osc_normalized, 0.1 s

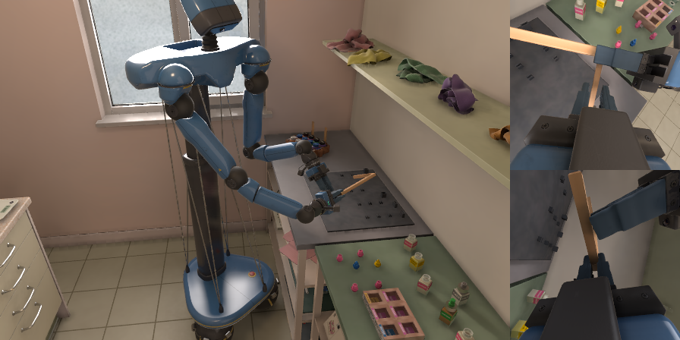R 571 229 1038, 9 100 0, -50 4 86, 13. L 504 235 1023, 70 -6 -71, -7 -100 2, 23. Base. Camera 1265 -988 1947, -61 61 -50, 71 70 -2

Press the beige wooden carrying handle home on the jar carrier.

[0.000, 0.000, 0.000, 0.000, 0.000, 0.000, 1.00, -0.015, 0.013, 0.030, -0.069, 0.008, 0.071, 0.51, 0.000, 0.000, 0.000]
